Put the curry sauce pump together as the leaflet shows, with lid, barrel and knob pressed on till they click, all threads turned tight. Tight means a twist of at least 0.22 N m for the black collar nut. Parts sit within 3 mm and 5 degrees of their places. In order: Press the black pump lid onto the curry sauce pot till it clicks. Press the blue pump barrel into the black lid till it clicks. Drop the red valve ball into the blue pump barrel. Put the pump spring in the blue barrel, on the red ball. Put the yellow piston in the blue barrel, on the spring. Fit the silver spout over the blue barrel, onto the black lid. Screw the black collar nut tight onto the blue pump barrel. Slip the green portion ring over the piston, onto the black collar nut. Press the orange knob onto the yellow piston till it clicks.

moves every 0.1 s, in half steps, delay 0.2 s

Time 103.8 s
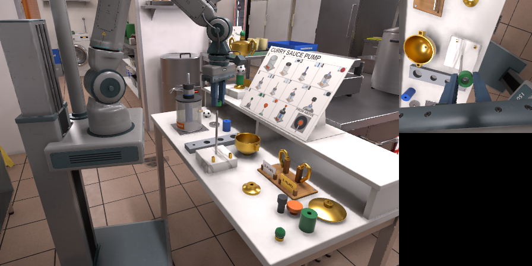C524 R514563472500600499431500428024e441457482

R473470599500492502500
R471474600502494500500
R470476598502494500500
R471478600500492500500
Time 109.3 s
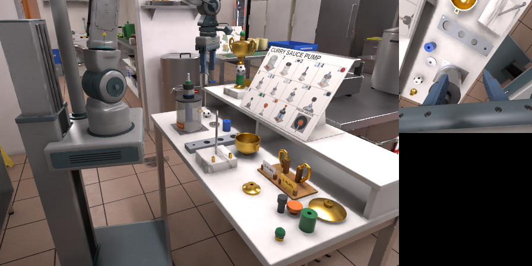C524 R512549512500600500448500415058e436456485

R547526406
R547528406e545514518
R547532406
R548534408
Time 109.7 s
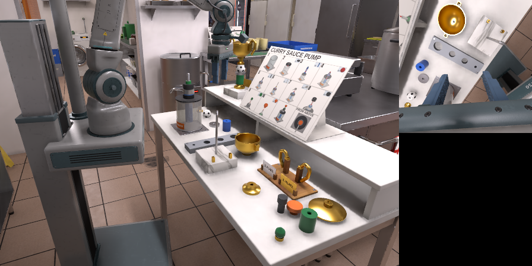C524 R522555491500600500448500415058e444458487

R545536407
R545538407
R546540409
R546542409
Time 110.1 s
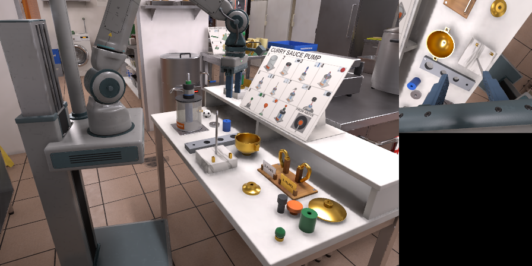C524 R532562471500600500448500415058e459463488

R544546411
R542546412
R542548412
R543550413
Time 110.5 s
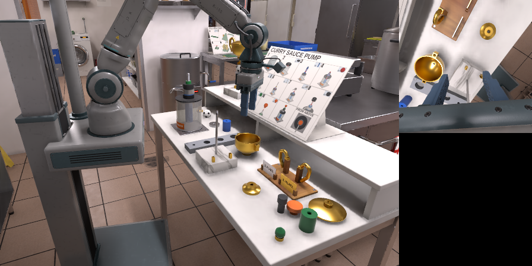C524 R542572451500600500448500415058e474472483

R543554415
R541556416
R542560418
R540562420
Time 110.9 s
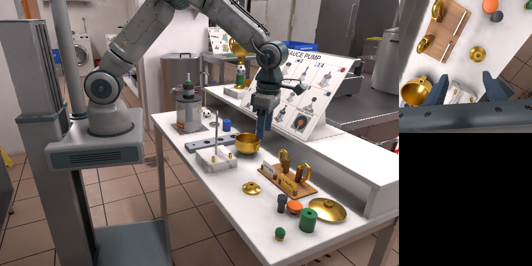C524 R552583432499600500448500415058e489483473

R539566423
R537568423
R534572430e542580451
R532574437
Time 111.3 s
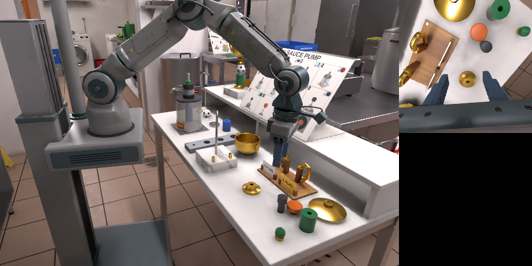C524 R560597415499600500448500415058e500499460

R526564453
R515546470
R509524486
R503508495
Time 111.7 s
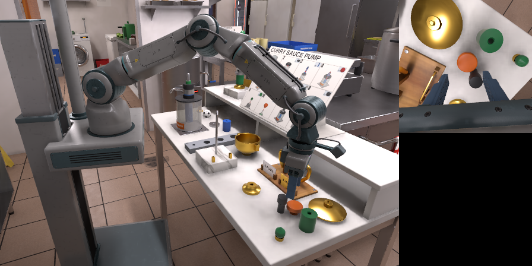C524 R566612403499600500448500415058e506514451

hold
hold
R500500502
hold
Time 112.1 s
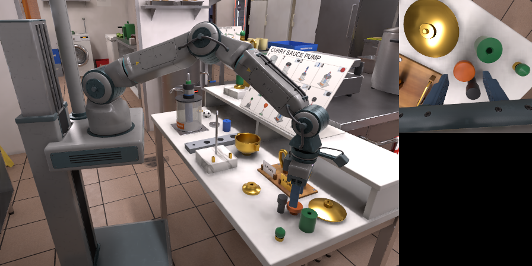C524 R567614401500600500448500415058e506515451

R500502500
R500510500
R502520501
R503530503
R500536502
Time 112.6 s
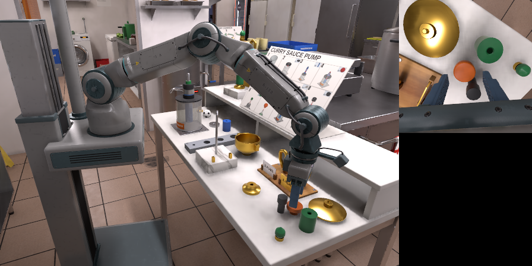C524 R567615402500600500448500415058e507516451

R500530500
R500522500
R500510500
hold
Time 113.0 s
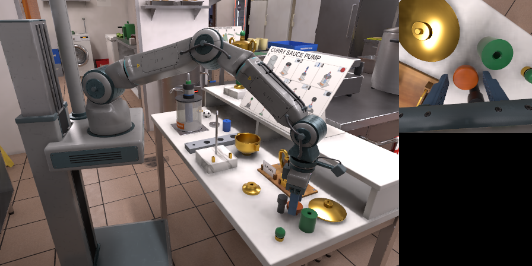C524 R567622402500600500448500415058e508520450

hold
R500500500500500500460
R500500500500500500460
R500500500500500500460
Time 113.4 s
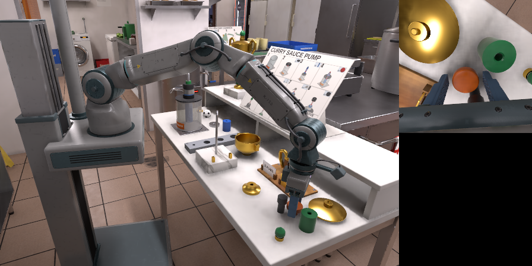C524 R567623402500600500448500415057e508521450

R500500500500500500490
R500500500500500500490
R500500500500500500490
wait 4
R504498501
R508496500
R508496500
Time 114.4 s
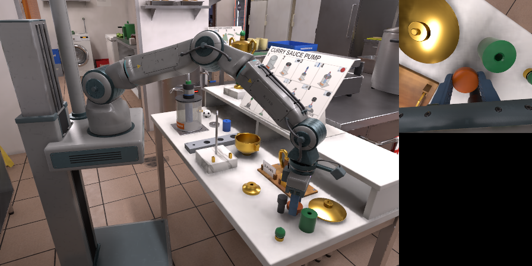C524 R567623402500600500448500415041e508521450

R508494498
R504484499
R502468500
R500450502
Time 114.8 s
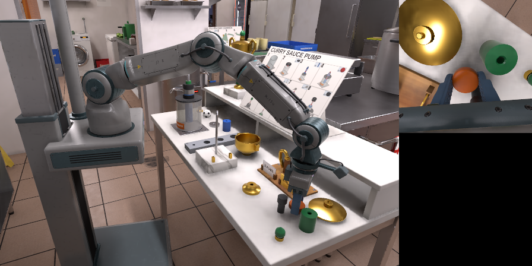C524 R569622402500600500448500415041e508521449

R499434504
R490422517
R480414536
R472414556
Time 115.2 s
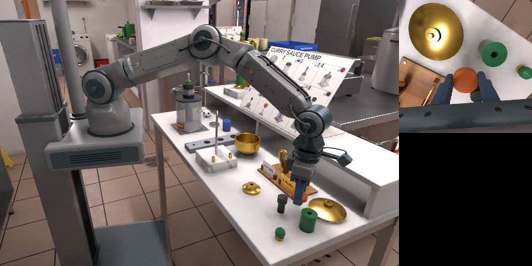C524 R569610403500600500448500415041e505512452

R465422568e464418562
R461430575e460422565
R460436580e453426563
R458440582e449432560
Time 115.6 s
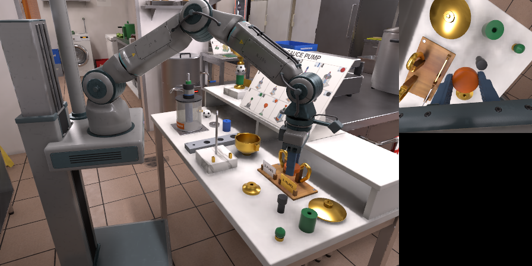C524 R563592415500600500448500415041e497494464

R457444587
R455448587
R454452589
R454454589
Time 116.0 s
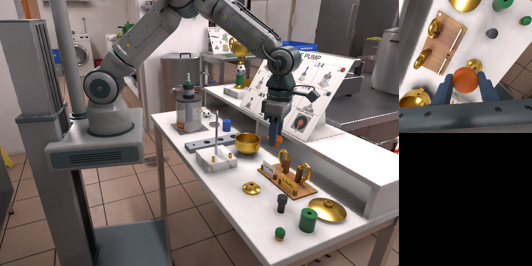C524 R553580433500600500448500415041e485479477

R454456589
R454458591
R454460591
R454462591
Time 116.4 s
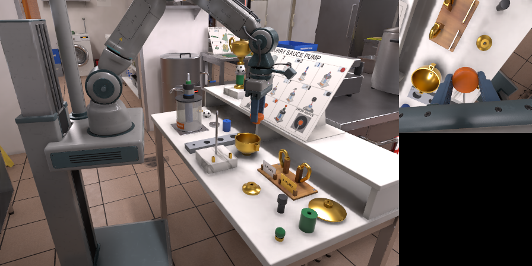C524 R543570453500600500448500415041e470469485

R452464592
R453466594
R453468594
R451470594
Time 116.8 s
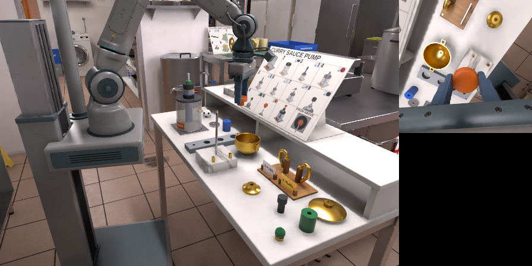C524 R533562473500600500448500415041e454462488

R451472594
R451474594
R451478596
R451480596
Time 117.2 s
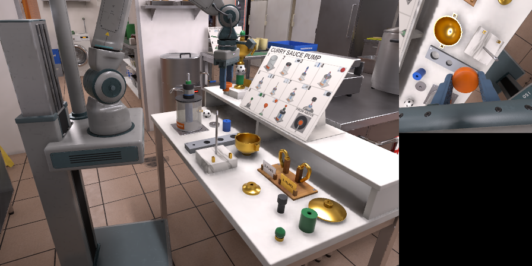C524 R522555493500600500448500415041e442458487

R451482596
R451484596
R452488598
R450492599
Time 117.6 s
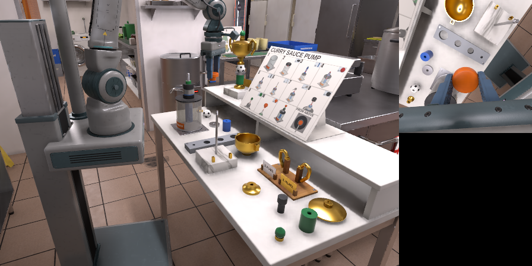C524 R511551514500600500448500415041e435456486

R450494599
R449498597
R451504596
R453508594e498508542
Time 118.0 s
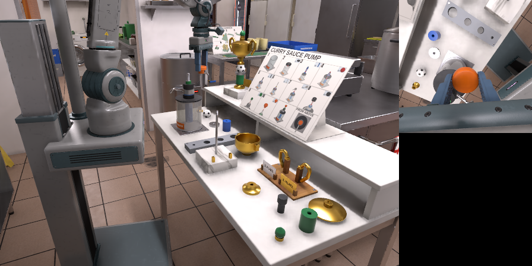C524 R500549536500600500448500415041e434456490

R457512585
R468510563
R480508538
R492504516
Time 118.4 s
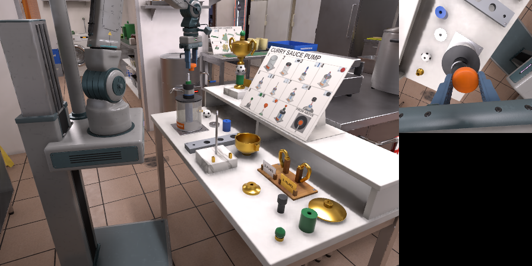C524 R490551555500600500448500415041e433458498

R497502505
hold
hold
R500506500
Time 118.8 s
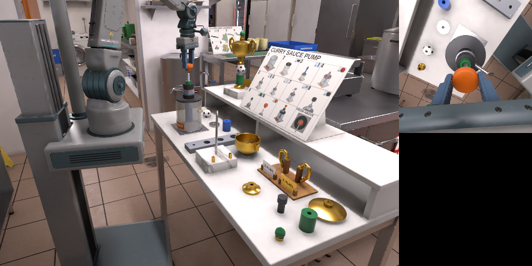C524 R488552558500600500448500415041e433458499

R500512500
R500518500
R500522500
R500524500
R500522500
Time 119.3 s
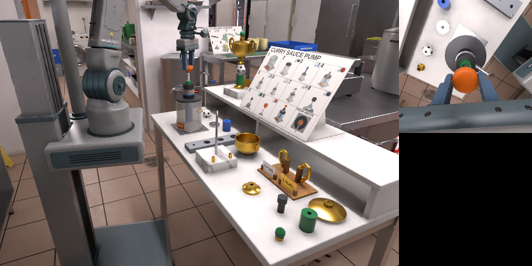C524 R488555559500600500448500415041e434459501

R500520500
R500522498
R500528500
R500534500
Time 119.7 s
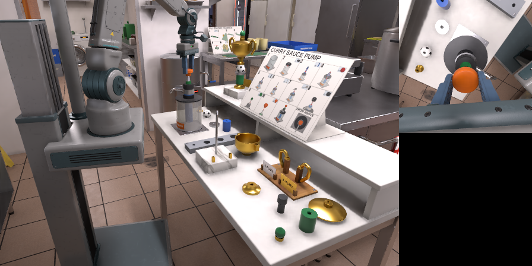C524 R488558558500600501448501415041e435459502

R500534500
hold
hold
R500518500
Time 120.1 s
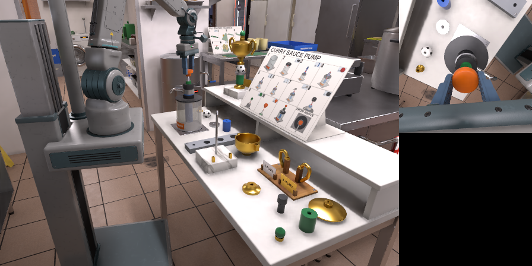C524 R489558559501600501448502415041e435459502

R500506498496500501514
R500502498
hold
hold
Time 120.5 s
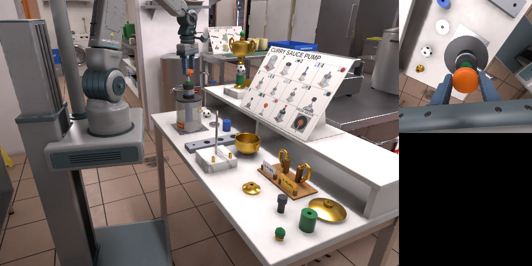C524 R489559558500600500448500415055e435460502

R500496500
R500488500
R500476500
R498456499
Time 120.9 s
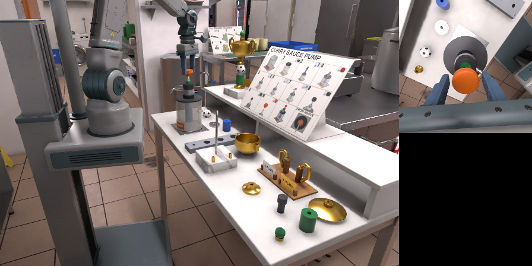C524 R488558558500600500448500415055e434459501

R491436498
R477426489
R463426484
R458432481
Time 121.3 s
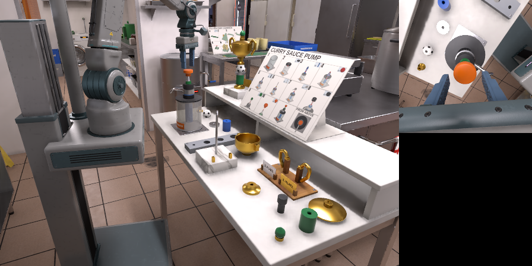C524 R487547558501600500448500415055e431457495

R460442481
R470458487
R482474492
R493488498
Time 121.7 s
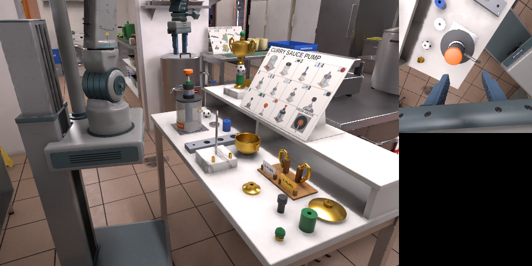C524 R479534554501600500448500415055e427455484

hold
hold
hold
hold
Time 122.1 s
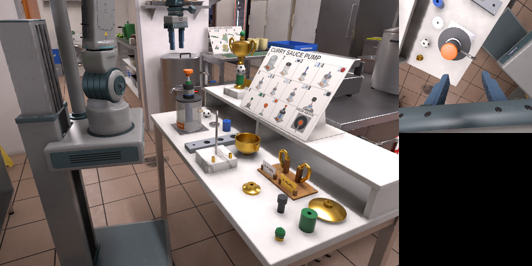C524 R477531553501600500448500415055e426455483

hold
hold
hold
hold
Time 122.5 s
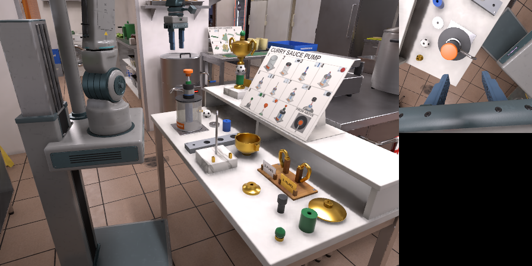C524 R477531553500600500448500415055e426455484

hold
hold
hold
hold
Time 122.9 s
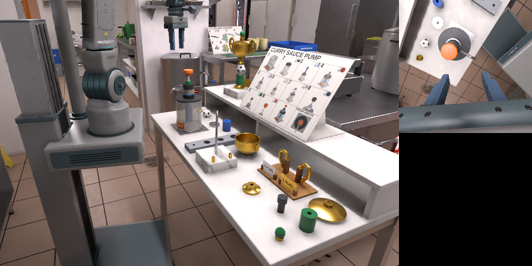C524 R477531553500600500448500415055e426455484

done
